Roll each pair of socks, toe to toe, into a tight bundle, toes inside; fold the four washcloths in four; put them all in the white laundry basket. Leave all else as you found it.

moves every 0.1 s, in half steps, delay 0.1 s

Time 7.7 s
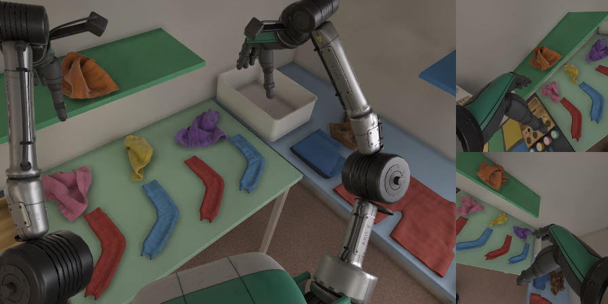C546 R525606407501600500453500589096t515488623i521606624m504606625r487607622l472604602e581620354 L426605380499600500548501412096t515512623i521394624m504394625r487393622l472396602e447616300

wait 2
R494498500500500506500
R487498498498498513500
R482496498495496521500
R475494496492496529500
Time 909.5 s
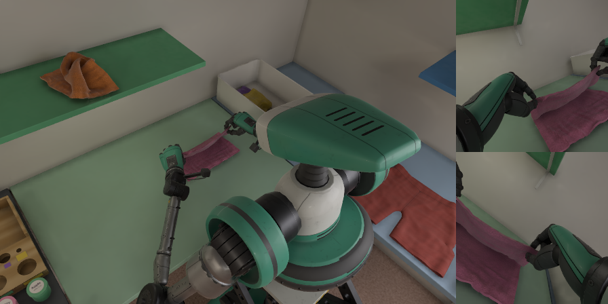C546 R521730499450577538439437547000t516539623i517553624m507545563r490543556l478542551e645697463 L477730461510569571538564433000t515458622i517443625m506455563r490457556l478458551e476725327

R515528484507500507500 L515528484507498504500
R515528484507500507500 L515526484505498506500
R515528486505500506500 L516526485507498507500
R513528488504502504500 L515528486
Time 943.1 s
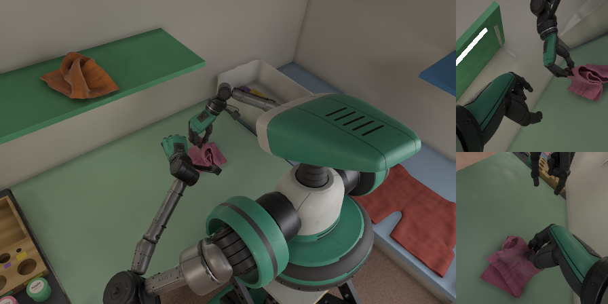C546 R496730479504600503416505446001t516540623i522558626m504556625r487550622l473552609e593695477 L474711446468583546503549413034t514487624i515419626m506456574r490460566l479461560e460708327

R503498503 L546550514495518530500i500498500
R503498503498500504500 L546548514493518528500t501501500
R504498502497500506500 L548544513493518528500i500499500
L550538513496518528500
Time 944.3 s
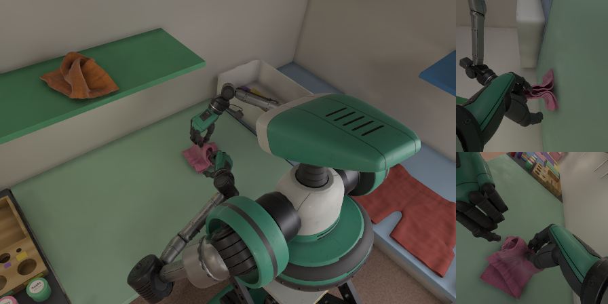C546 R497730479500600500416500446001t516540623i522558626m504556625r487550622l473552609e595696477 L506734454441559554445520419036t515488624i515418626m506456574r490460566l479461560e469720342

L553522524495518527500
L551522529495516527500
L549520529496516525500
L531512518497510517500
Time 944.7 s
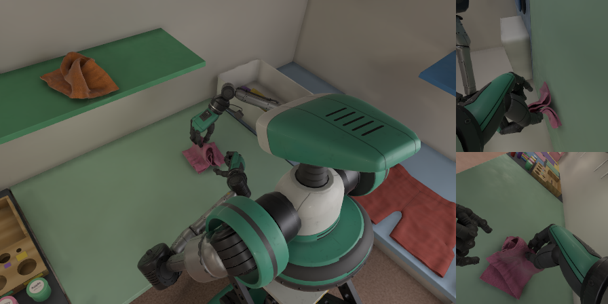C546 R497730479500600500416500446001t516540623i522558626m504556625r487550622l473552609e595696477 L517739461436549560433504426036t515488624i515418626m506456574r490460566l479461560e474722352

L511504506
hold
hold
L497496506501502499500t500502500i500499500
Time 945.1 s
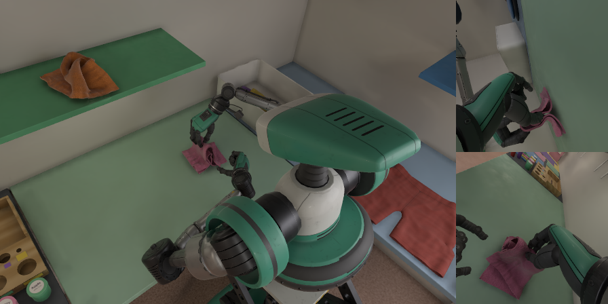C546 R497730479500600500416500446001t516540623i522558626m504556625r487550622l473552609e595696477 L519740462436547561431499428036t515488624i515418626m506456574r490460566l479461560e476723356

L492492512t500503500i500497500
L490492515501502501500
L491492514t500503500e490488510
L492492515501502499500i500498500
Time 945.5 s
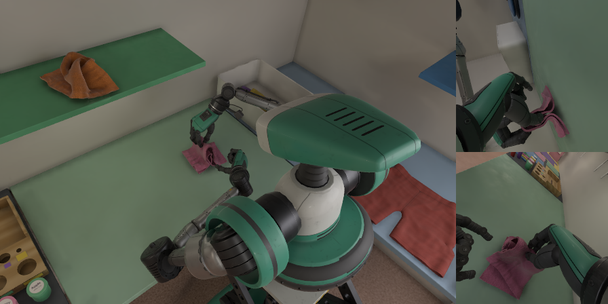C546 R497730479500600500416500446001t516540623i522558626m504556625r487550622l473552609e595696477 L518739465436546562430500429040t515491624i515415626m506456574r490460566l479461560e475722357

L492492515501502499500t500503500i500497500
L491494514501502501500
L491492514501502501500t500503500i500497500
L491492514501502501500
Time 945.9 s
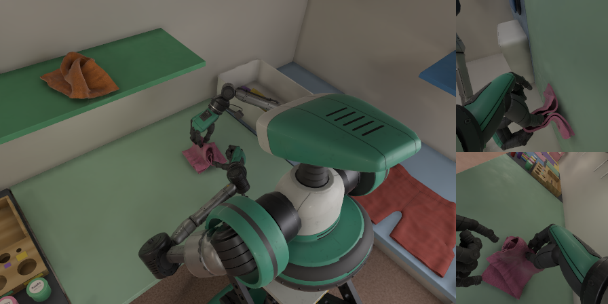C546 R497730479500600500416500446001t516540623i522558626m504556625r487550622l473552609e595696476 L516737468437545563429500429044t515494624i515412626m506456574r490460566l479461560e473720358

L491492514501502501500
L491496514
L491498517t500501500i500499500
L491500517
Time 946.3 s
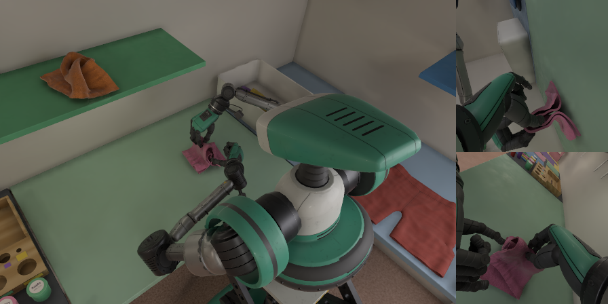C546 R497730479500600500416500446001t516540623i522558626m504556625r487550622l473552609e595696477 L514736471438544564428500430047t515495624i515411626m506456574r490460566l479461560e472719360

L491500517
L491500517
L491500517
L491500517503502500500
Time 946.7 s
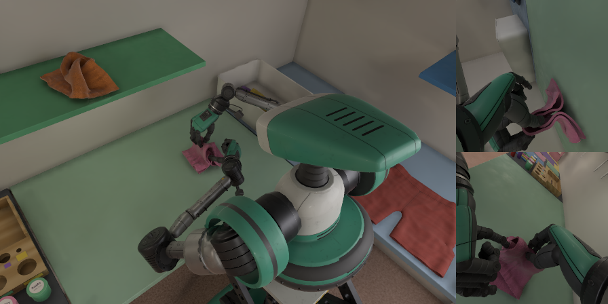C546 R497730479500600500416500446001t516540623i522558626m504556625r487550622l473552609e595696477 L512736475438544564428500430048t515496624i515410626m506456574r490460566l479461560e472718362

L492500515506502503500
L491500514504500504500
L491502514504500504500
L491500517504500504500
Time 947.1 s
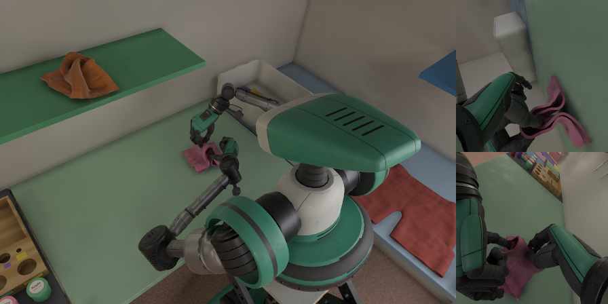C546 R497730479500600500416500446001t516540623i522558626m504556625r487550622l473552609e595696477 L510736478437541566428501431048t515496624i515410626m506456574r490460566l479461560e473718363

L490500515504500504500
L493498510
L497500503t499501500
hold
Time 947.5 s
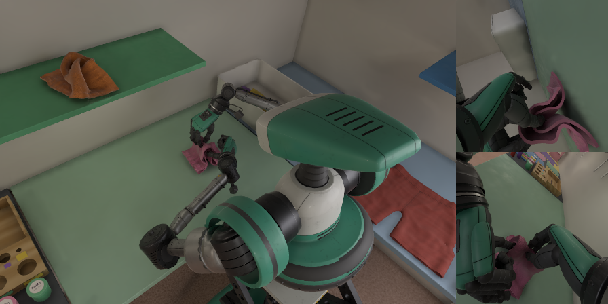C546 R497730479500600500416500446001t516540623i522558626m504556625r487550622l473552609e595696477 L508737481436538567428500431048t516496624i515410626m506456574r490460566l479461560e473717364

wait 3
L500502500
L500506500501500501500
L500508500
L500510500
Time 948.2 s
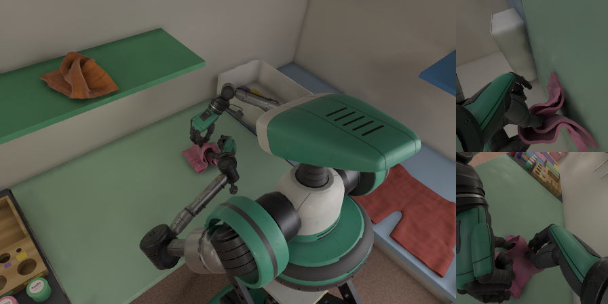C546 R497730479500600500416500446001t516540623i522558626m504556625r487550622l473552609e595696477 L508737481436538567428501431048t515497624i515410626m506456574r490460566l479461560e474718364

L500510500
L500510500
L498506504500498500500
L497502508
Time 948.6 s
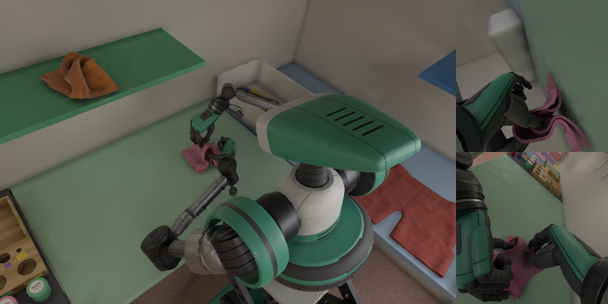C546 R497730479500600500416500446001t516540623i522558626m504556625r487550622l473552609e595696477 L508739481436537567428500431048t515497624i515410626m506456574r490460566l479461560e474719363

L494500511
L494500511
hold
L499498501
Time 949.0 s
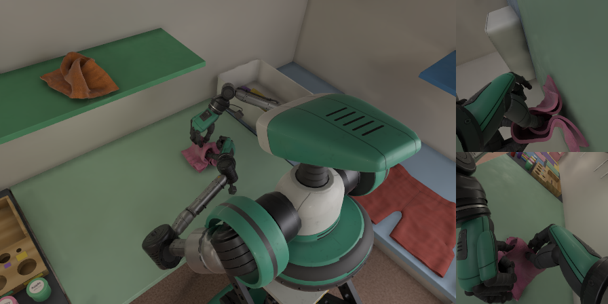C546 R497730479500600500416500446001t516540623i522558626m504556625r487550622l473552609e595696477 L507740483435537566429500430049t515497624i515410626m506456574r490460566l479461560e475719365

hold
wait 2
L501494499501500501500
L503490494504502504500
L502488493505502506500
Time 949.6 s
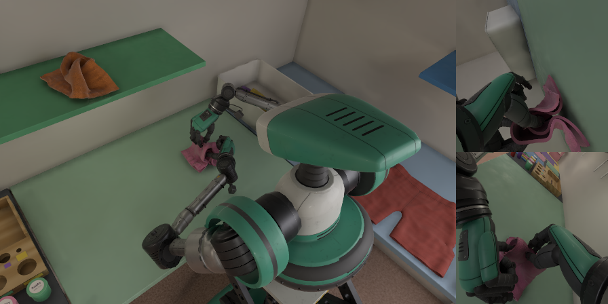C546 R497730479500600500416500446001t516540623i522558626m504556625r487550622l473552609e595696477 L507739483435537566429500430049t515497624i515410626m506456574r490460566l479461560e475719365

L502488493504500504500e494496500
L503486494504500504500
L503486494505500506500
L503488494507500507500
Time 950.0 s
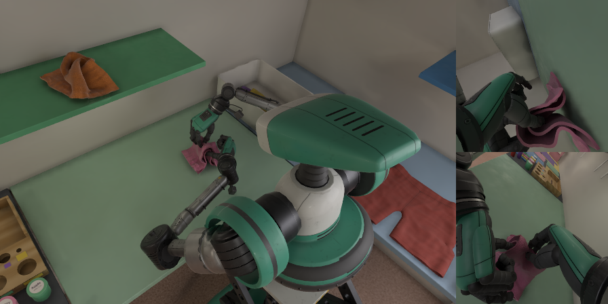C546 R497730479500600500416500446001t516540623i522558626m504556625r487550622l473552609e595696477 L507737482434532568428500430049t515497624i515410626m506456574r490460566l479461560e474718364

L504488493507500507500
L504486493508500509500
L503486492508500509500
L503488492508500509500t499500500
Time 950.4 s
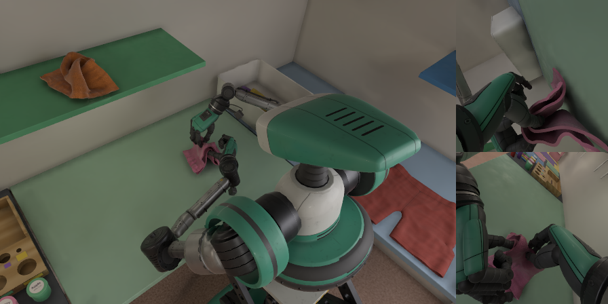C546 R497730479500600500416500446001t516540623i522558626m504556625r487550622l473552609e595696477 L508734481433525570428500431048t516497624i515410626m506456574r490460566l479461560e474719363

L503488494508500509500
L503492497505500506500
L501496499
Lt497500500
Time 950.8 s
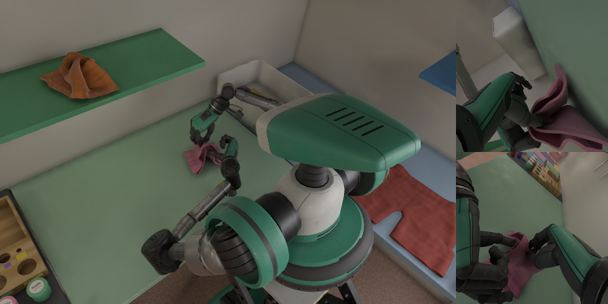C546 R497730479500600500416500446001t516540623i522558626m504556625r487550622l473552609e595696477 L509731480432518571428500431048t517497625i515410626m506456574r490460566l479461560e475720361

Lt497500499
hold
Lt497500499
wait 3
L503504494495500494500
L506506489489498488500t498499501i500501500
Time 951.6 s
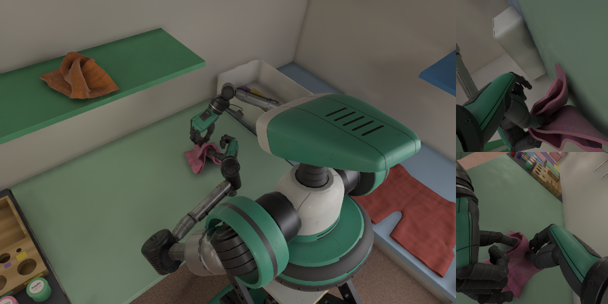C546 R497730479500600500416500446001t516540623i522558626m504556625r487550622l473552609e595696477 L509731480432518571428500431048t515496624i515410626m506456574r490460566l479461560e475720361

R500500500499502499500 L508506485486498485500
R500498500 L509504481485500484500t500497501
R500496497 L511500476485498478500t501496500i500502500r500500499
R500496497 L512496472488496473500t502488500i501510500m500500498r500500498l500499498
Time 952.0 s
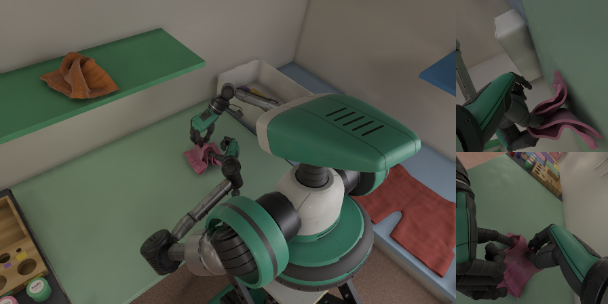C546 R497730479500600500415500447001t516540623i522558626m504556625r487550622l473552609e595696477 L510733477434531568428501430046t514495625i515411626m506456574r490460566l479461560e474719361

R500496500 L511494468491496470500t501498500i500503500m500501500r499500500l500499500
R500494500 L508492468493496469500t501494500i500506500m500500499r499500500
R500492500 L505492473500492470500t500503500i500499500m500500501r500500501l500500501
R500494500 L501494480507486472500i500499500
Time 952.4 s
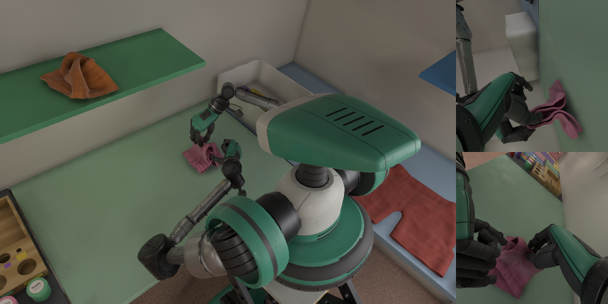C546 R497729479500600500415500447001t516540623i522558626m504556625r487550622l473552609e595696477 L513733470441549564432511428037t515489625i515417626m506457574r490460566l479460559e473720357

R500494500 L496496484511484473500t500502500i500499500e515520472
R501494499 L493496487512484475500t500501500i500499500e516518474
R500494500 L492494488512482475500t500495500i500506500m500500499r500500499e521520472
R500494500 L495496488512482475500t500498500i500501500m500500501r500499500
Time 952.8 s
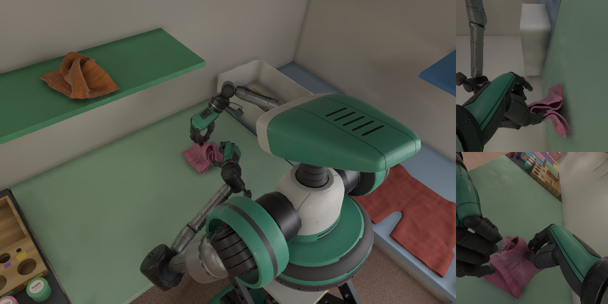C546 R497728479500600500415500447001t516540623i522558626m504556625r487550622l473552609e595695477 L512732466445557561444529423038t515490625i515416626m506457574r490460566l478460559e476724351

R499494499 L495496488512484475500t500495500i500504500m500500499
R501494499 L493496487512484475500t501490499i501508499m500500497r500500497l500500498
R500494500 L492494486512482475500t500500499i500502500m500499500r500501500l500501500
R500494500 L493496487512482475500t500502500m500500501r500500501
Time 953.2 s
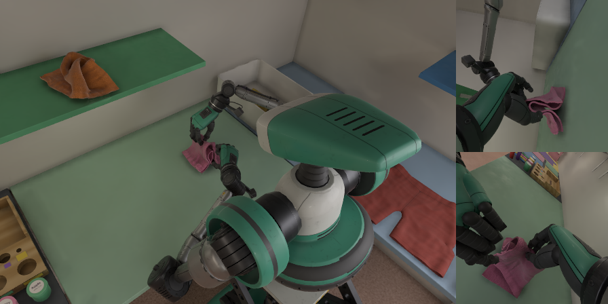C546 R497727479500600500415500447001t516540623i522558626m504556625r487550622l473552609e595695477 L511732464449561560461545420030t515484625i515422626m506456573r490459565l478460559e481729345

R500494500 L493498487511484473500r500500502
R501494499 L491498487512484475500t500501500
R500494500 L491500487514480476500
L493502487515478475500t500498500i500501500e538518479
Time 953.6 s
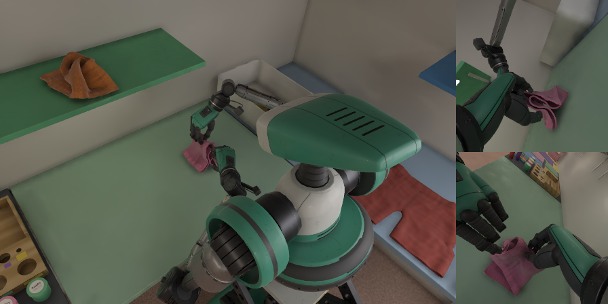C546 R497726479500600500415500447001t516540623i522558626m504556625r487550622l473552609e595694477 L510731461454565560481558421032t515486624i515421626m506456574r490460566l478461559e488732340

R500496500 L492504488516478477500t500499500
L491506487516476477500
R500496500 L491508487516476477500t500499500
R501496499 L489508485516476477500i500501499
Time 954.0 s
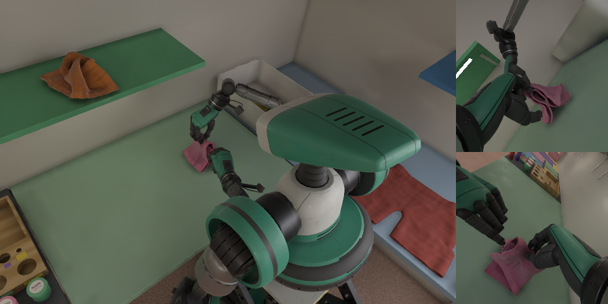C546 R497725479500600500415500447001t516540623i522558626m504556625r487550622l473552609e595694477 L508732458456566560505569428030t515484624i515422626m506456574r490460566l478461559e496736335

L491506487515478478500t500495500i500506499r500500499
R500498500 L489506488515478478500t500498500i500502500r499500500
R500498500 L491506487516478477500t500496500i500504500r500500499
R500496500 L491508487516476477500t499500500i500499500r500500501
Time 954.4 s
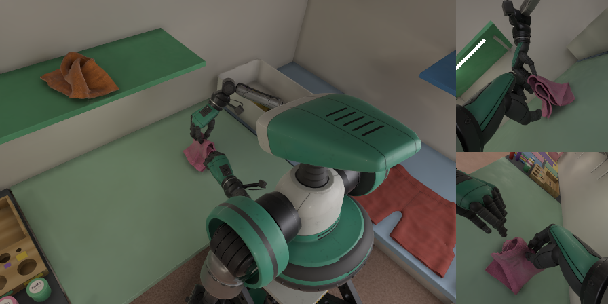C546 R497725479500600500415500447001t516540623i522558626m504556625r487550622l473552609e595694477 L506734455458567561528574439025t515481624i515426625m506456574r490460566l478461559e505738332

L491508487516476477500e530504497
R500496500 L491506487516478477500i500499500
L491506487516478477500
L491506487515478478500
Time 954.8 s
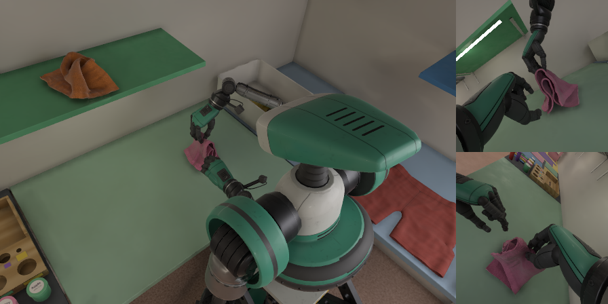C546 R497724479500600500415500447001t516540623i522558626m504556625r487550622l473552609e595694477 L504735452459566563550574455025t515481624i515425625m506456574r490460567l478461559e512739330

L495504491509486486500
hold
hold
L500500500
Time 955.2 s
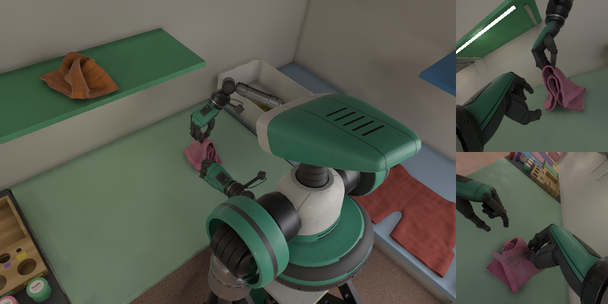C546 R497724479500600500415500447001t516540623i522558626m504556625r487550622l473552609e594694477 L503736451460566564562571466025t515481624i515425625m506456574r490460567l478461559e517739330

R501496499
R501486499 L501496499501498499500
R503474497 L503490497504496496500
R503470497 L502488496507494496500r500500499
R503470497 L502490496507494496500
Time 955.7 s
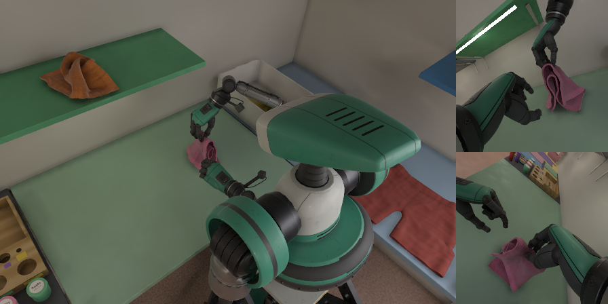C546 R497721479500600500415500447001t516540623i522558626m504556625r487550622l473552609e595693478 L503735450460565564564570468025t515481624i515425625m506456574r490460567l478461559e518739330

R504470499 L503490497507494496500
R504470499501498501500 L503490497507494496500
R504470496 L502488496507494496500
R504470496 L502488496507494496500
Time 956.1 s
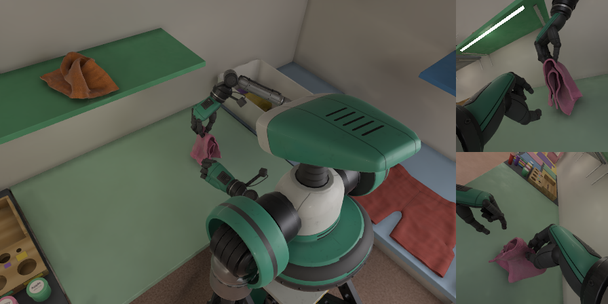C546 R498715479500600500415500447001t516540623i522558626m504556625r487550622l473552609e594691478 L503733450459563566567570475025t515481624i515425625m506456574r490460566l478461559e520739331

R504470496 L500486497507494496500
R506468497e503482506 L500486497507494496500
R507468496 L503484497507494496500
R507468496 L503482497509494495500
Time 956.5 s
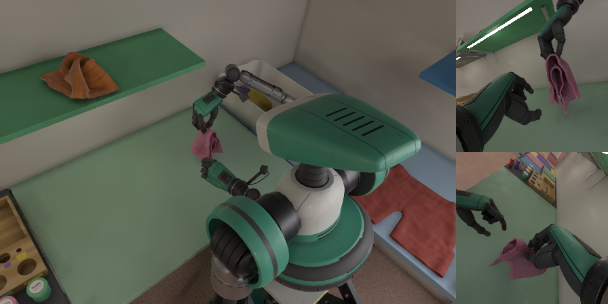C546 R499709478500600500416500446001t516540623i522558626m504556625r487550622l473552609e595688479 L503730449457561567570569482025t515481624i515425625m506456574r490460566l478461559e521740331

R506470495 L502482496509492495500
R504472496 L502484496509494495500
R503482497 L501490499506496497500
R501492499
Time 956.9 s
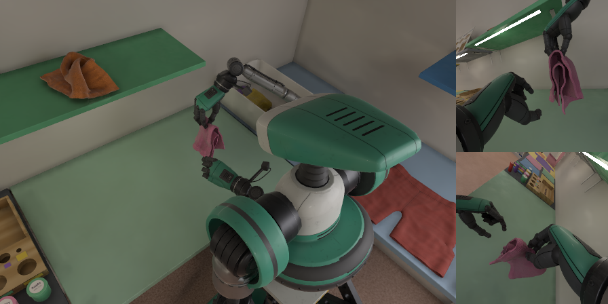C546 R500702477499600500416500446001t516540623i522558626m504556625r487550622l473552609e595686480 L504727448457558569573567490025t515481624i515425625m506456574r490460566l478461559e524739333

hold
hold
hold
hold
